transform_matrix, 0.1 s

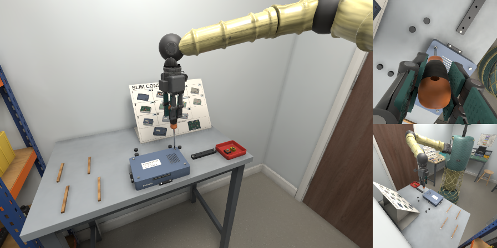R 759 -337 217, 1 0 -100, -98 22 -1, 30. Base. Camera 329 110 472, 57 -70 -44, -77 -63 1
matrix: -0.215 -0.976 0.013 0.759 -0.977 0.215 0.002 -0.337 -0.004 -0.012 -1.000 0.217; gripper: 0.030
base: 0.000 0.000 0.000

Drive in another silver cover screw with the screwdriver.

matrix: -0.233 -0.973 0.009 0.760 -0.973 0.233 -0.002 -0.338 0.000 -0.009 -1.000 0.212; gripper: 0.022
